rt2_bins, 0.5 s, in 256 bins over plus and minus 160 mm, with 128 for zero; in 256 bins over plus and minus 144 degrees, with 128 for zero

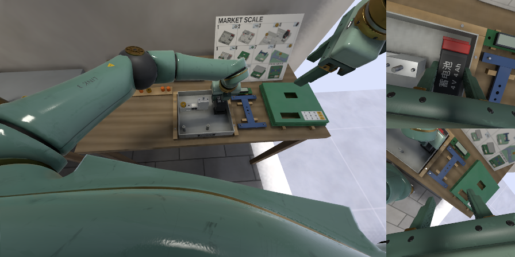R 437 -211 353, 34 2 -94, 88 -35 31, 62. L 549 -40 77, 28 7 -96, 26 -97 1, 47. Base. Camera 124 11 566, 44 8 -90, 19 -98 0

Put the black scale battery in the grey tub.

0 128 128 128 128 128 128 112 128 128 120 128 128 128 170 128 128 128
